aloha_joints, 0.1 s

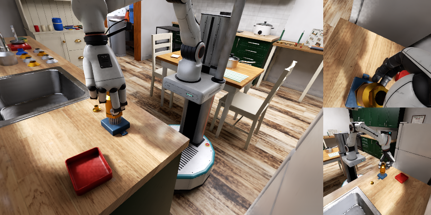R joints -3 32 73 -10 85 -100, 669 65 133, -12 -36 -93, 25 89 -38, 70, tips 22 21 177, 33 112 178, 9 113 178, -14 58 86, -31 57 78. Torso joints 534. Base. Camera 946 528 449, -65 -53 -55, -67 74 7
[-0.050, 0.554, 1.278, -0.167, 1.483, -1.740, 0.52, 0.022, 0.021, 0.177, 0.033, 0.112, 0.178, 0.009, 0.113, 0.178, -0.014, 0.058, 0.086, -0.031, 0.057, 0.078, 0.534, 0.000, 0.000, 0.000]

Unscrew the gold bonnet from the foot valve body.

[-0.047, 0.505, 1.352, -0.156, 1.330, -1.306, 0.51, 0.021, 0.022, 0.177, 0.034, 0.112, 0.178, 0.009, 0.112, 0.178, -0.014, 0.056, 0.091, -0.031, 0.057, 0.082, 0.534, 0.000, 0.000, 0.000]
